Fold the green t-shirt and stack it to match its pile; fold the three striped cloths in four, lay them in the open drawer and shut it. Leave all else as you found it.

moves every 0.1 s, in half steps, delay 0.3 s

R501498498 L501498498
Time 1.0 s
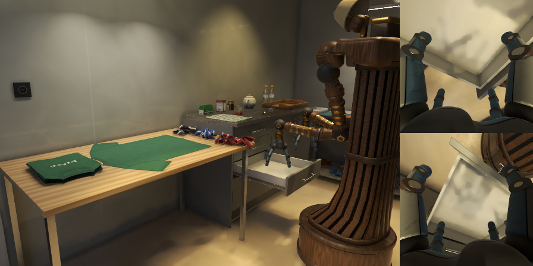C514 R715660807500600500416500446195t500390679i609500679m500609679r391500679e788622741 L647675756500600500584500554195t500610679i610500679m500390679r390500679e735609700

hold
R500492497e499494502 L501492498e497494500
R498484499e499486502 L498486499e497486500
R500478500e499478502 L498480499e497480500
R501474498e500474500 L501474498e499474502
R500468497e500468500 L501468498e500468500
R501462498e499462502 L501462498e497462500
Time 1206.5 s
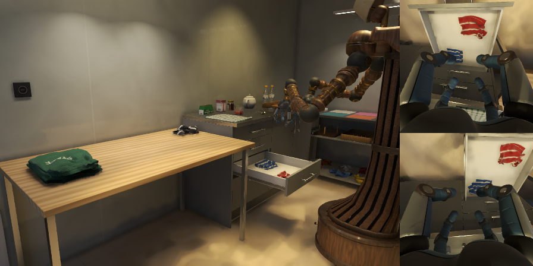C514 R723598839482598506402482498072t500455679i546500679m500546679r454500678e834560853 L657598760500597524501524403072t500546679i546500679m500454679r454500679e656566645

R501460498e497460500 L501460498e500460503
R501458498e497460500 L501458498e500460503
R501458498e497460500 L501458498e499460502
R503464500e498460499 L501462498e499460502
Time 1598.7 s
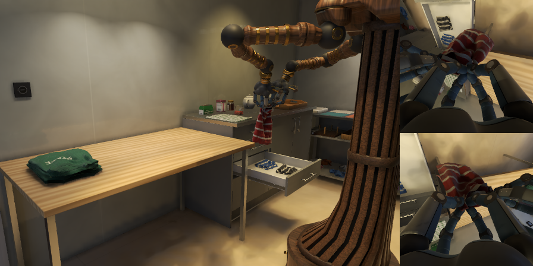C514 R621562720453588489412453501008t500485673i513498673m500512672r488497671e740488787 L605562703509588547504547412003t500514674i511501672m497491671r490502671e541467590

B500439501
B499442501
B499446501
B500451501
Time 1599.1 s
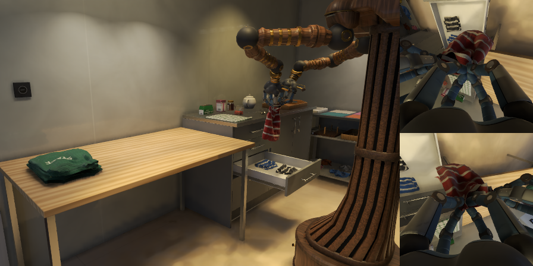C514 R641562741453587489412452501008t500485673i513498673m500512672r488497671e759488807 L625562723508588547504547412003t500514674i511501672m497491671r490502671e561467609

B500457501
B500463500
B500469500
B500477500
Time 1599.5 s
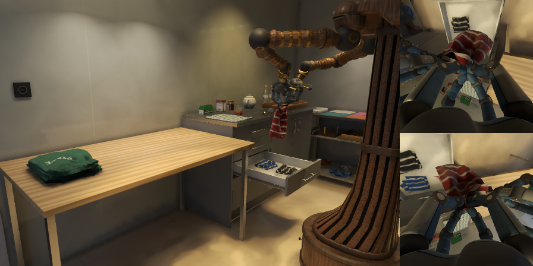C514 R658562758453587489412452501008t500485673i513498673m500512672r488497671e776488825 L642562741508588547504547412003t500514674i511501672m497491671r490502671e578467627

B500485501
B500493500
hold
hold
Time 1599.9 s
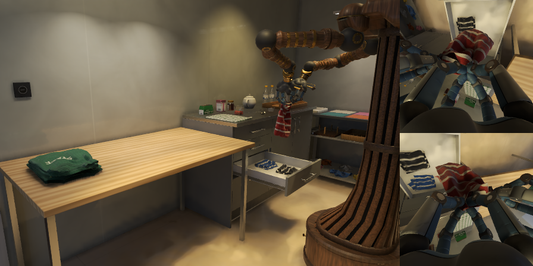C514 R667562768453587488412452500008t500485673i513498673m500512672r488497671e785488835 L651562750508588547504547412003t500514674i511501672m497491671r490502671e588467636

hold
hold
hold
hold
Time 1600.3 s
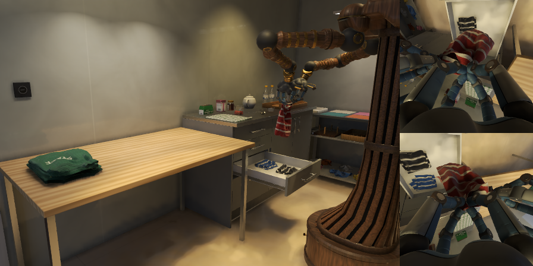C514 R669562769453587489412452500008t500485673i513498673m500512672r488497671e787488836 L652562751508588547504547412003t500514674i511501672m497491671r490502671e589467638

hold
R501504498e497506500 L501506498e500506503
R500514497e497516500 L500514497e500516503
R500524497e497526500 L501522498e499524502
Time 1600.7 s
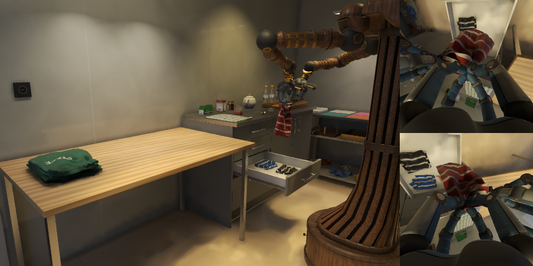C514 R669562769453587489412453500008t500485673i513498673m500512672r488497671e787488836 L653562752508588547504547412003t500514674i511501672m497491671r490502671e589467638

R501532498e497532500 L501532498e500532503
R503540500e498540499 L502540497e500542503
R503546500e500546497 L501546498e500548503
R502544497e498544499 L501546498e500548503
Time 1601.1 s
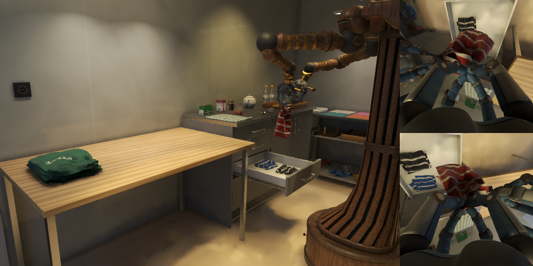C514 R669565769453587489412453500008t500485673i513498673m500512672r488497671e787491836 L652565752508588547504547412003t500514674i511501672m497491671r490502671e590471638

R502542497e497542500 L502542497e500544503
R501542498e497544500 L502542497e500544503
R501540498e497544500 L501540498e500544503
R501538498e497542500 L501540498e500542503
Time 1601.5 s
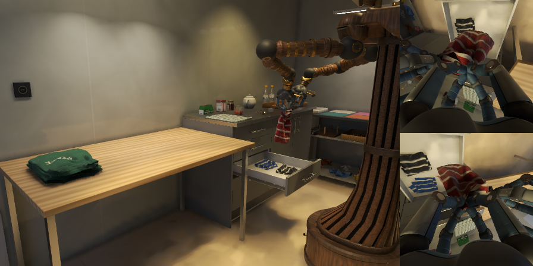C514 R669575769453587489412453500008t500485673i513498673m500512672r488497671e787501836 L652575752508588547504547412003t500514674i511501672m497491671r490502671e590481638

R501542498e497544500 L501544498e500544503
R501544498e498544499 L503544500e500546503
R501536498e498536499 L503536500e500538503
R501526498e497528500 L501526498e500528503
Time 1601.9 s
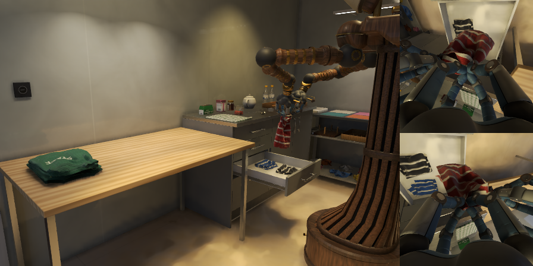C514 R669585769453587489412453500008t500485673i513498673m500512672r488497671e787511836 L652585752508588547504547412003t500514674i511501672m497491671r490502671e590490638

R501528498e497530500 L502528497e500530503
R501530498e497532500 L502528497e500532503
R501532498e497532500 L501530498e500534503
R501532498e497534500 L500534500e500534503
